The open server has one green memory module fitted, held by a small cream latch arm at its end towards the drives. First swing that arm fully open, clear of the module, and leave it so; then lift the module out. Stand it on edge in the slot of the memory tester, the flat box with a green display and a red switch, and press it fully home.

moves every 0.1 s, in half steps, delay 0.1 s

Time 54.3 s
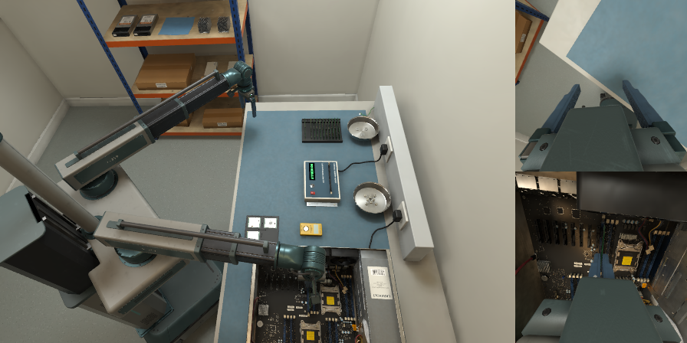C555 R524769316500600500600500493002e499706321 L468769528500600500565500424080e448706512

R498438500e500454498 L498438500e500454500
R498436498e500454498 L498436500e500454500
R498438498e500454498 L498438498e500454500
R498438500e500454500 L498438498e500454500
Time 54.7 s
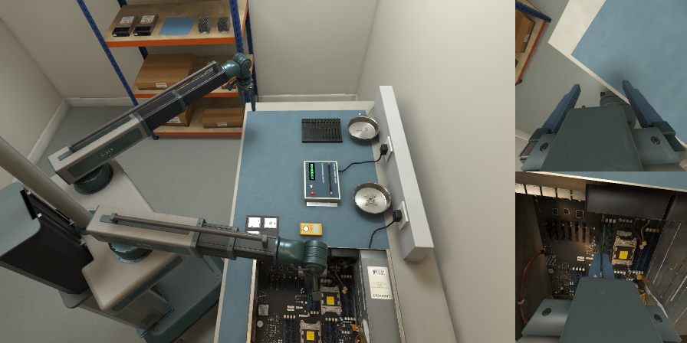C555 R524759316500600500600500493002e499696321 L468759528500600500565500424080e448696512

R498438500e500454500 L498438500e500454500
R498436500e500454500 L498438500e500454500
R496438499e500454498 L498438500e500454500
R496438501e500454498 L498438498e500454500
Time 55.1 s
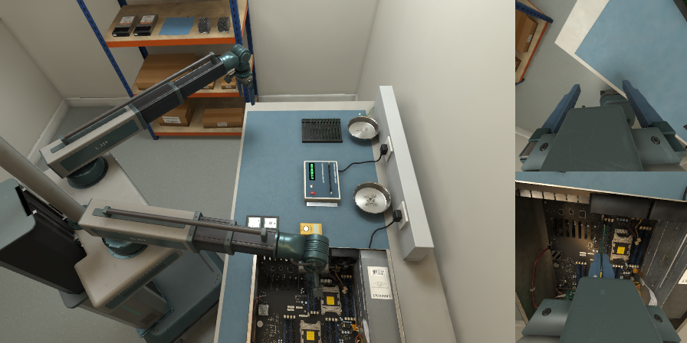C555 R524749316500600500600500493002e499686321 L468749528500600500565500424080e449686512

R498444500e500454500 L498444500e500454500
R498454500e502456500 L498454500e500456500
R498468498e500472498 L498468500e500472500
hold
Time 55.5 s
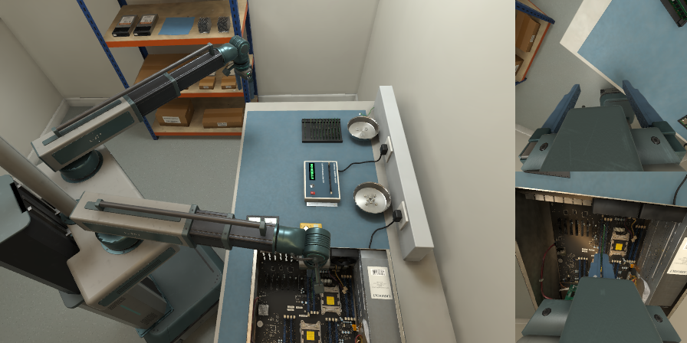C555 R524741316500600500600500493002e499678321 L468741528500600500565500424080e449678512

hold
R499498504
R504498524
R513496549
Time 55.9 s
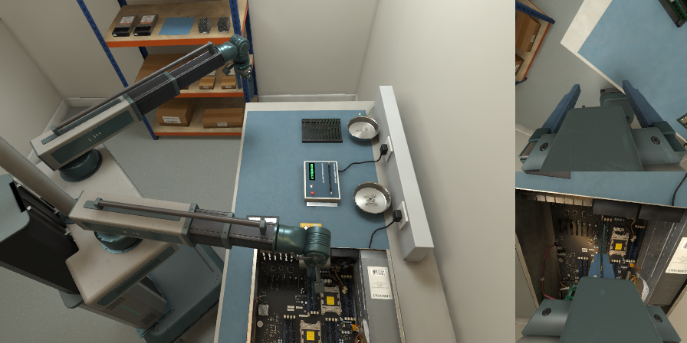C555 R524741318500600500600500493002e500678323 L468740528500600500565500424080e449678512

R522496577
R527496597
R529496607502500500500
R529496607
